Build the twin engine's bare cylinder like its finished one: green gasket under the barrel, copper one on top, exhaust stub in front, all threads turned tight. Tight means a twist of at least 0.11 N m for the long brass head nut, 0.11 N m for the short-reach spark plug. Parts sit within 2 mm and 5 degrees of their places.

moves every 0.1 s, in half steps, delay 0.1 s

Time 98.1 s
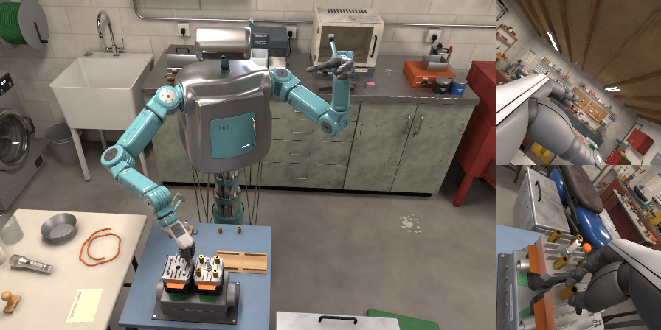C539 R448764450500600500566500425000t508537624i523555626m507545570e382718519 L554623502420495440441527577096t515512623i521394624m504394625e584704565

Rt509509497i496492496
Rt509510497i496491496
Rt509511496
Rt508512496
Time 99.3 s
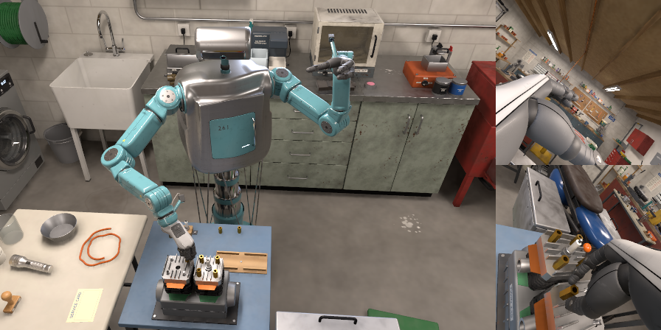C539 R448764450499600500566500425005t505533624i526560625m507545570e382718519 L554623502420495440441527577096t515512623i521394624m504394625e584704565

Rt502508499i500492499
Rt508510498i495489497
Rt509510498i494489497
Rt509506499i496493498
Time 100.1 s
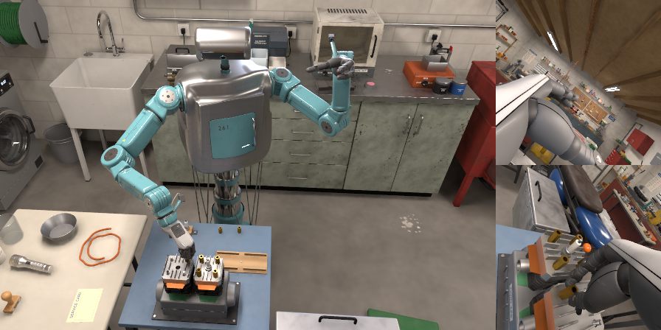C539 R448764450500600500566500425000t508537624i523556625m507545570e382718519 L554623502420495440441527577096t515512623i521394624m504394625e584704565

Rt510509496
Ri497490496
Rt508512496i498490496
Rt507512496
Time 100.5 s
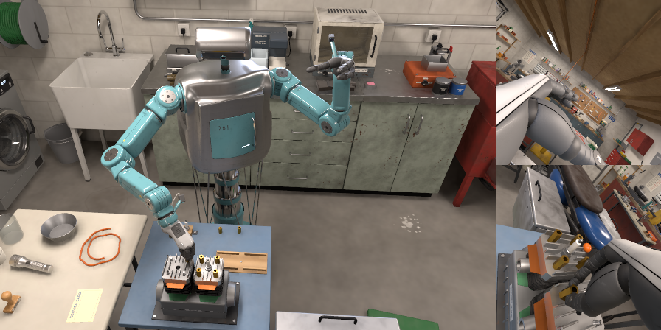C539 R448764449500600500566500425002t513534624i517558625m507545570e382718519 L554623502420495440441527577096t515512623i521394624m504394625e584704565

Rt503499500i498502500
Rt502496500i499505500
Rt500496500i500505500
Rt495498500i504503500
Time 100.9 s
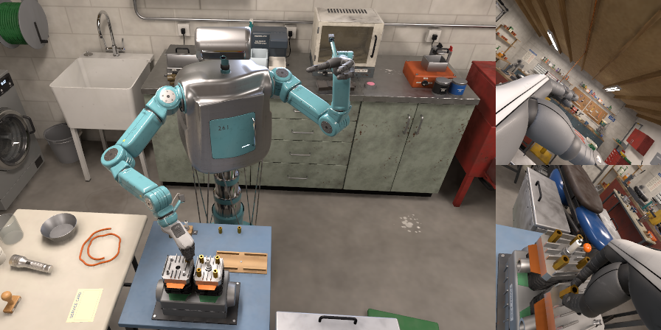C539 R448764450499600500566500425008t516531624i516562625m507545570e382718519 L554623502420495440441527577096t515512623i521394624m504394625e584704565

Rt491501500i509499500
Rt488505500i511495500
Rt491507500i508493500
Rt498507499i502493499
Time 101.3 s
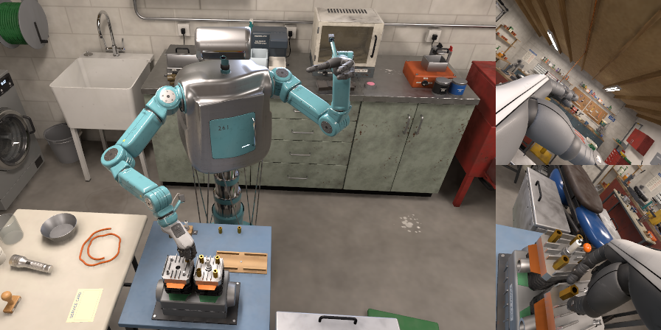C539 R448764450499600500566500425003t504534624i527559626m507545570e382718519 L554623502420495440441527577096t515512623i521394624m504394625e584704565

Rt506509499i497491498
Rt509511498i494489497
Rt510506499i496493498
Ri496493498
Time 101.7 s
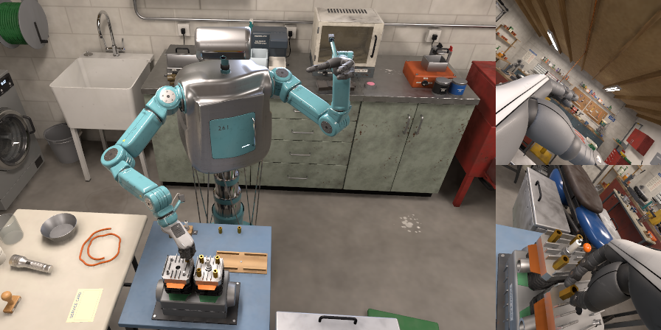C539 R448764450500600500566500425000t506539624i525554625m507545570e382718519 L554623502420495440441527577096t515512623i521394624m504394625e584704565

Ri497493497
Rt509507497i496492496
Rt509508497i496492496
Rt510509497
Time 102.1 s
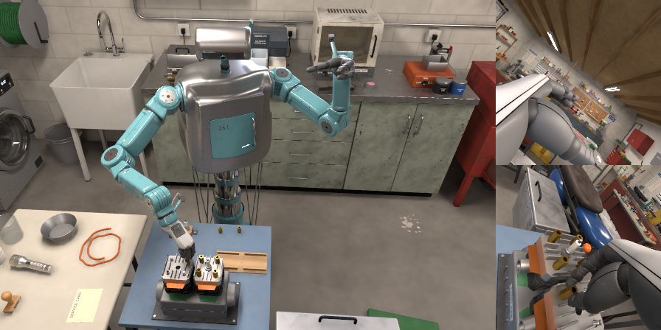C539 R448764450500600500566500425000t509536624i521556626m507545570e382718519 L554623502420495440441527577096t515512623i521394624m504394625e584704565

Rt510510496i497491496
Rt509511496i497490496
Rt508512496
Rt503500500i498501500
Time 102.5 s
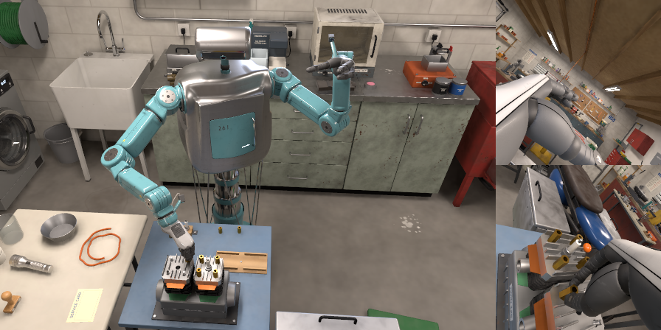C539 R448764450500600500566500425002t515534624i516558625m507545570e382718519 L554623502420495440441527577096t515512623i521394624m504394625e584704565

Rt501497500i499504500
Rt501496500i500505500
Rt498497500i503503500
Rt493500500i507501500
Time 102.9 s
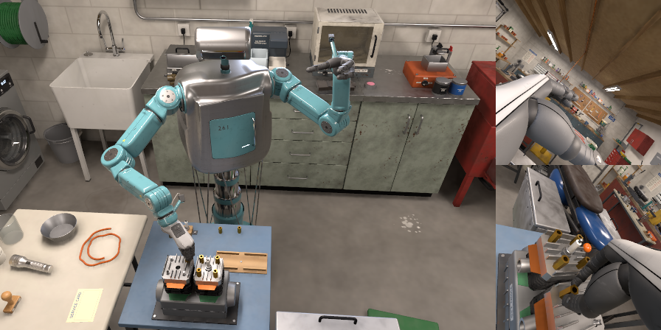C539 R448764450499600500566500425008t516531624i516563626m507545570e382718519 L554623502420495440441527577096t515512623i521394624m504394625e584704565

Rt488503500i510497500
Rt489506500i510494500
Rt495507499i505493499
Rt503509499i499491498
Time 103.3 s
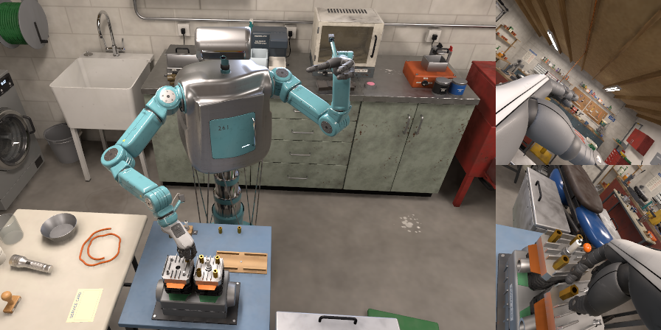C539 R448764450499600500566500425001t503535624i528557625m507545570e382718519 L554623502420495440441527577096t515512623i521394624m504394625e584704565

Rt508511498i494489497
Rt509510498i494490497
Rt509506499i496493498
Rt510506499i497494498
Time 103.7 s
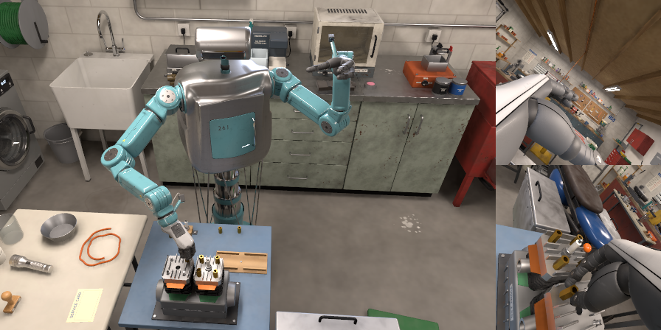C539 R448764450500600500566500425000t506539624i524554625m507545570e382718519 L554623502420495440441527577096t515512623i521394624m504394625e584704565

Rt510507498i497493497
R500502500t510508497i496493496
Rt510509497i496492496
Rt510510496i496491496
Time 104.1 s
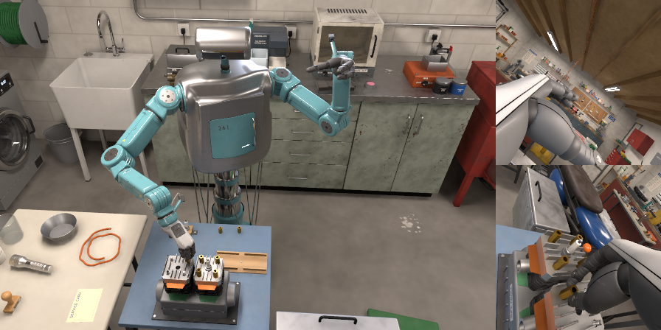C539 R448764450500600500566500425000t509536624i521557625m507545570e382718519 L554623502420495440441527577096t515512623i521394624m504394625e584704565

Ri497490496
Rt509512496
hold
Rt503498500i499503500
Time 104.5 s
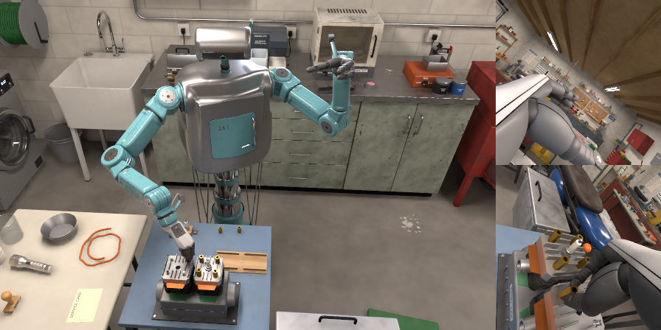C539 R448764450499600500566500425002t515534624i516558625m507545570e382718519 L554623502420495440441527577096t515512623i521394624m504394625e584704565

Rt502496499i499505500
Rt499496499i500505500
Rt494498500i505502500
Rt490502500i510498500
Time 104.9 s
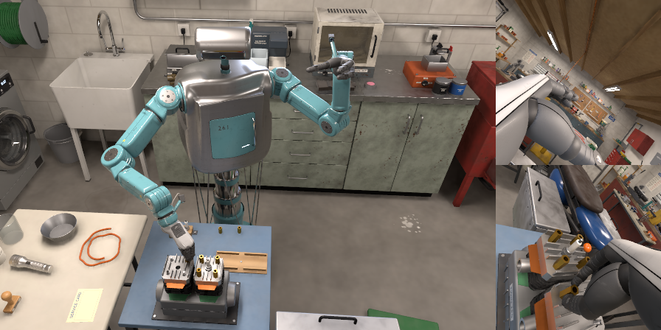C539 R448764450499600500566500425009t514530624i517563625m507545570e382718519 L554623502420495440441527577096t515512623i521394624m504394625e584704565

Rt488505500i511495500
Rt492507500i507494500
Rt500508500i501493499
Rt507510499i496490498
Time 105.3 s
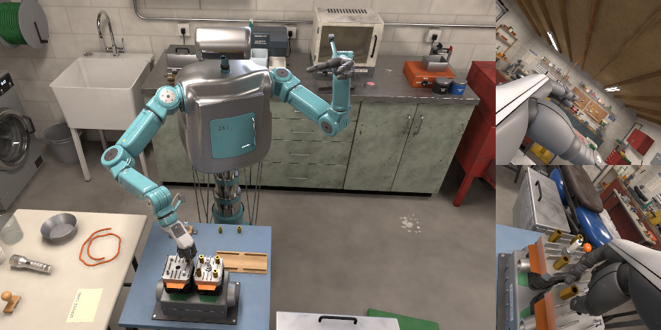C539 R448764450499600500566500425000t504537624i528556625m507545570e382718519 L554623502420495440441527577096t515512623i521394624m504394625e584704565

Rt510511498i494488496
Rt510506499i496493498
Ri496494498
Rt509506498i496493497
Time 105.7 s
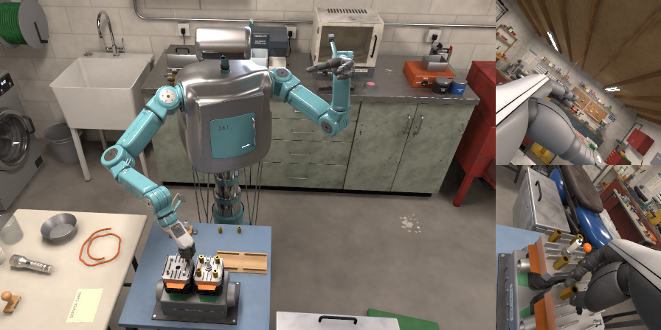C539 R448764450499600500566500425000t507538624i524554626m507545570e382718519 L554623502420495440441527577096t515512623i521394624m504394625e584704565

Rt509507497
Rt510509497i496492496
Rt510510497
Rt510511496i497491496
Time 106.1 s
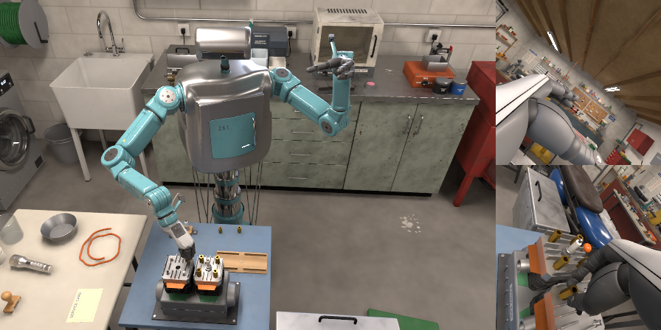C539 R448764450500600500566500425000t510535624i520557626m507545570e382718519 L554623502420495440441527577096t515512623i521394624m504394625e584704565

Ri497490496
hold
Rt503499500i498501500
Rt502496500i499504500
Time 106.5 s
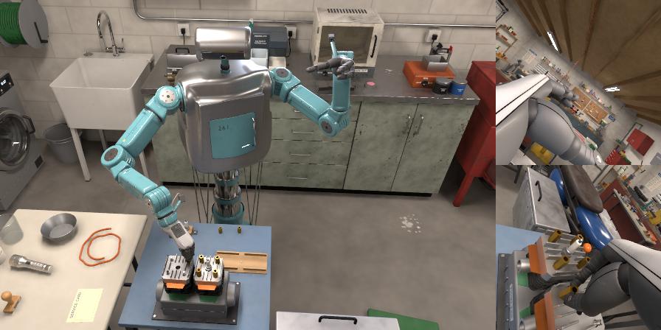C539 R448764450500600500566500425003t515534624i516559626m507545570e382718519 L554623502420495440441527577096t515512623i521394624m504394625e584704565

Rt501496500i500505500
Rt497497500i503503500
Rt491501500i508500500
Rt488504500i511496500
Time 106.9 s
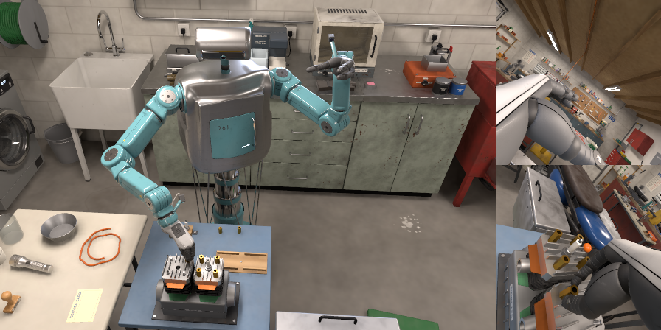C539 R448764450499600500566500425009t512530624i519562626m507545570e382718519 L554623502420495440441527577096t515512623i521394624m504394625e584704565

Rt490506500i510494500
Rt497507499i504493499
Rt504510499i497491498
Rt509511498i494489497
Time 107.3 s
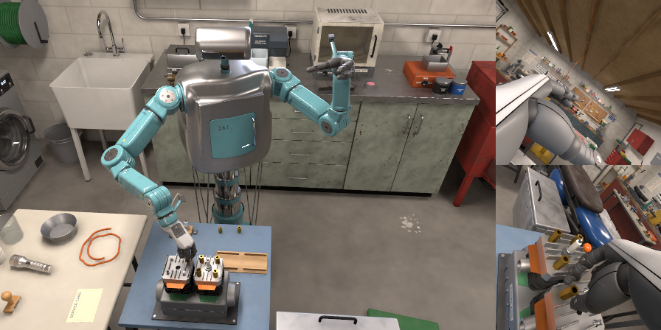C539 R448764450499600500566500425000t505538624i527554625m507545570e382718519 L554623502420495440441527577096t515512623i521394624m504394625e584704565

Rt510507499i495492498
Ri496494498
Rt509506498
Rt509507498i496493497
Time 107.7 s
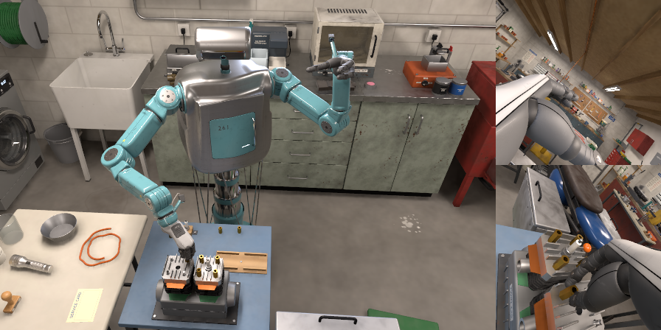C539 R448764450500600500566500425000t507537624i524555626m507545570e382718519 L554623502420495440441527577096t515512623i521394624m504394625e584704565

Rt510508497i496492496
Rt510509497
Rt510510496i497491496
Rt509511496i497490496
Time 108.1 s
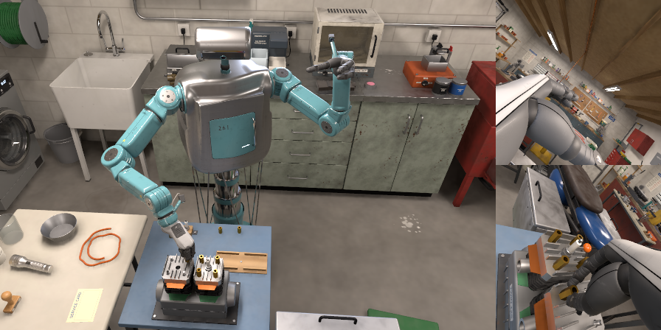C539 R448764449500600500566500425001t511535624i519557626m507545570e382718519 L554623502420495440441527577096t515512623i521394624m504394625e584704565

Rt508512496
Rt503500500i498501500
Rt501498500i499503500
Rt501496500i500505500
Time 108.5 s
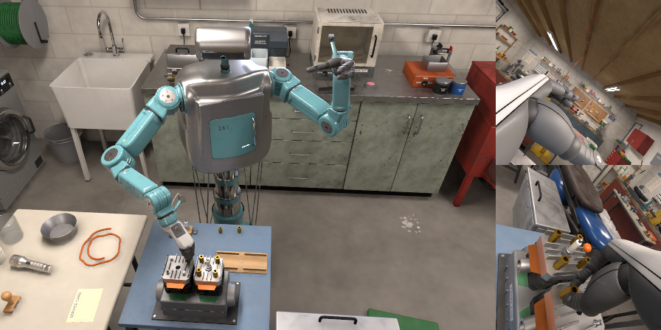C539 R448764450500600500566500425005t515533624i516560626m507545570e382718519 L554623502420495440441527577096t515512623i521394624m504394625e584704565

Rt499497499i502503499
Rt494499500i506501500
Rt489503500i510498500
Rt488506500i510495500
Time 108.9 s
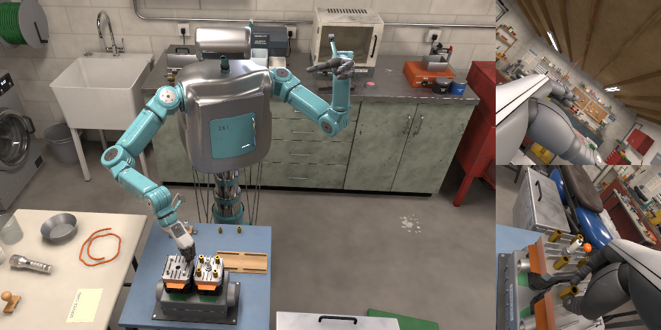C539 R448764450499600500566500425008t510531624i522562625m507545570e382718519 L554623502420495440441527577096t515512623i521394624m504394625e584704565

Rt493507500i506494500
Rt502508499i500492499
Rt508510498i495489497
Rt509510498i494489497
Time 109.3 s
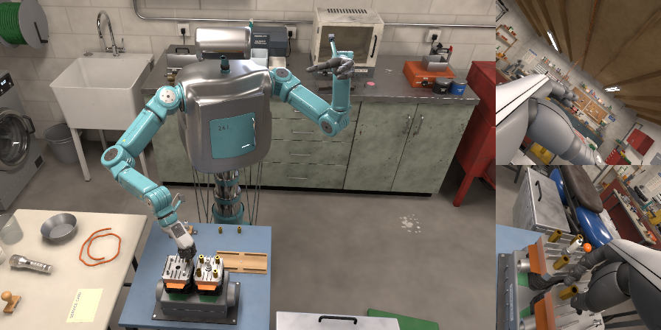C539 R448764450499600500566500425000t506539624i526554625m507545570e382718519 L554623502420495440441527577096t515512623i521394624m504394625e584704565

Rt509506499i496493498
Rt510506499
Ri497493497
R500502500t510508497i496493496
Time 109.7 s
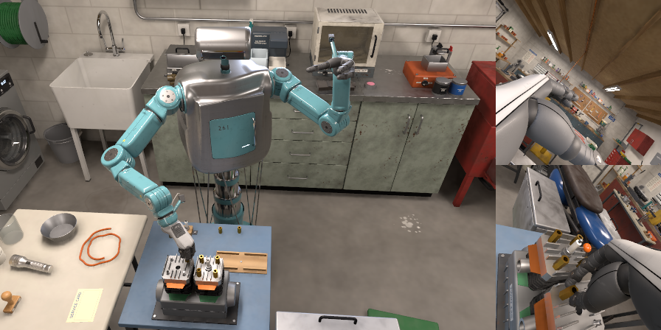C539 R448764449500600500566500425000t507537624i524555626m507545570e382718519 L554623502420495440441527577096t515512623i521394624m504394625e584704565

Rt510508497
Rt510509496i496491496
Rt510510496
Rt509511496i497490496
